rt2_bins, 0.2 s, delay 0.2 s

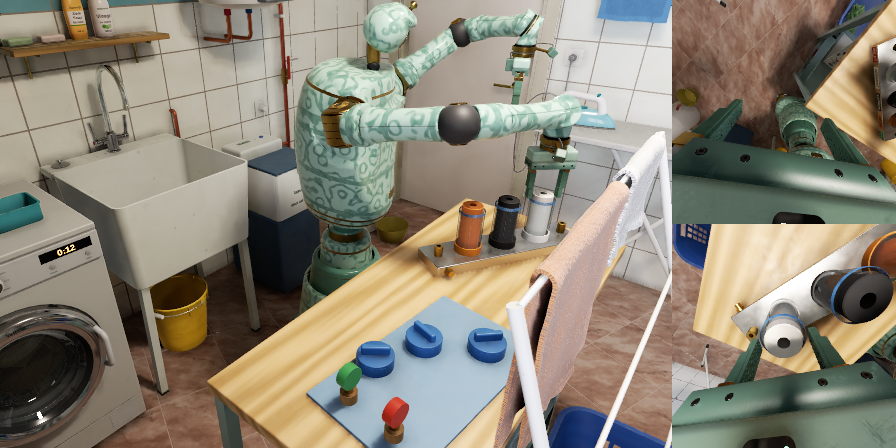R 589 -131 1012, 0 0 -100, -93 -36 0, 66. L 484 246 1168, 0 0 -100, 0 -100 0, 110. Base. Camera 481 -1388 1539, -31 82 -47, 94 35 -1

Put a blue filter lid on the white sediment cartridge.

0 125 113 141 128 128 125 96 128 128 128 128 128 128 0 128 128 128
